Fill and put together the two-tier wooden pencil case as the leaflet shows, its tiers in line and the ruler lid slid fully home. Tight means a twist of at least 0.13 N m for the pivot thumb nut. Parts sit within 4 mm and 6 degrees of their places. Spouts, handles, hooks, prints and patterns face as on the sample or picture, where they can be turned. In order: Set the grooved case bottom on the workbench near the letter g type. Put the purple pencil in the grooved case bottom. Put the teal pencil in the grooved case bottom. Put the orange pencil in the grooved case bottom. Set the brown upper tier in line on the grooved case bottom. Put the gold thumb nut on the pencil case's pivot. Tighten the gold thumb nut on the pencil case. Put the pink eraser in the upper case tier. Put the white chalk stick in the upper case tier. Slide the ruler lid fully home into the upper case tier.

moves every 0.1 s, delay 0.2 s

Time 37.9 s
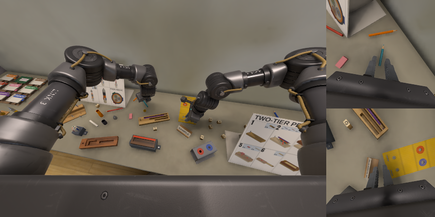C554 R536641333477596514528492596014e606547320 L468648375475588540584500554024e438554330 E500554

L499507500
hold
hold
hold
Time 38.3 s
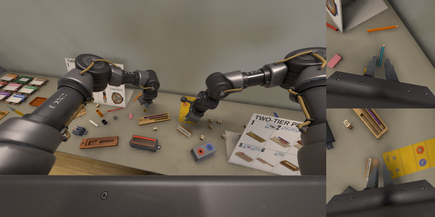C554 R536641333477596514528492596014e607547321 L468652375475588540584500554024e439557329 E500554

L501505501
L501511503499501500500
L501516503
L501516503
L501514501
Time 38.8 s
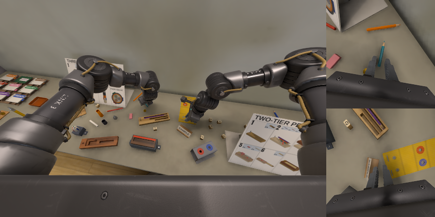C554 R536641333477596514528492596014e607547321 L468655376475589539584500554024e440560329 E500554

L500510500500500500496
L500505500
L500502500500500500496
L500501500500500500496
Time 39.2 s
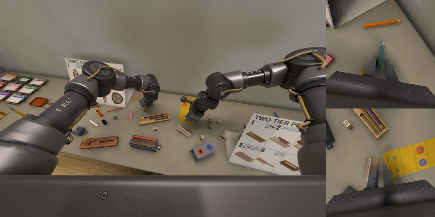C554 R536641333477596514528492596014e607547320 L469660376475589539584501554024e441563328 E500554

L500500499500500500496
hold
L499499500500500500496
hold
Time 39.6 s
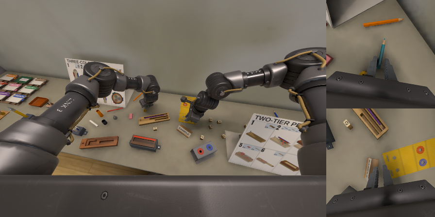C554 R536641333477596514528492596014e607547320 L469661376475589539584501553016e442564328 E500554

L500500500500500500497
hold
L500500500500500500497
hold
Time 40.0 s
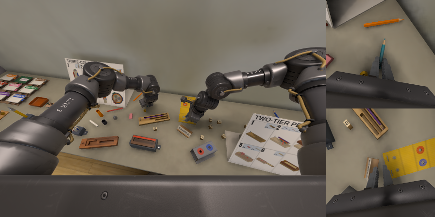C554 R536641333477596514528492596014e607547321 L469661376475589539584501553010e441564328 E500554

hold
L500491500
L500480500
L500468500500501500500
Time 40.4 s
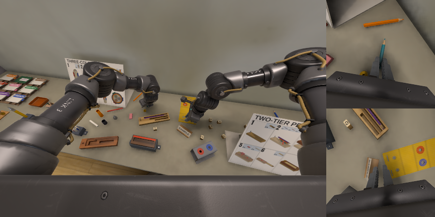C554 R536641333477596514528492596014e607547320 L469660376475589539584501553009e441563328 E500554

L501463498499502500500e492471503
L503468495497506500500e494473502
L505478493496510501500
L506490490494514502500
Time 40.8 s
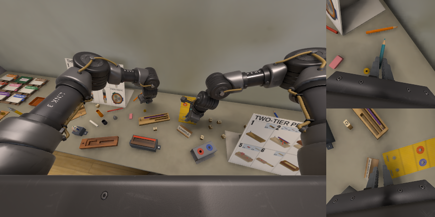C554 R536642333477596514528492596014e607548321 L469647375476589539587501550009e438553330 E500554

L508496489493517502500
L509499488492519501500
L509500487493520501500
L509500487493520501500
